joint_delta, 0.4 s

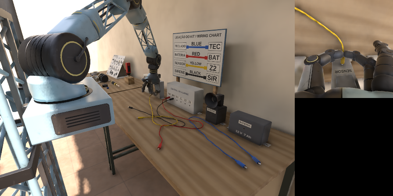R joints -42 57 -1 83 15 33 -68, 648 553 43, 2 17 -98, -13 98 17, 0, tips 0 -13 158, 30 94 176, 0 7 161, -30 95 176. Torso joints 631. Camera 77 -540 451, 41 85 -34, 89 -45 -5

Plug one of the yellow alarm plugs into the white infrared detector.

R503497502489493510491500t500516489i500500500m500476482r500500500
